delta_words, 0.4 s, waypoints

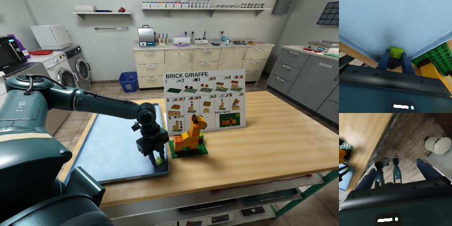R 381 166 135, 0 100 0, 84 0 -54, 110. L -46 461 313, 14 98 -16, 75 0 66, 31. Base. Camera 481, 0 59 81, 100 0 0

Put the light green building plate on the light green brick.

L right 1 up 19 away 17 cw 1 close 31 B500500500
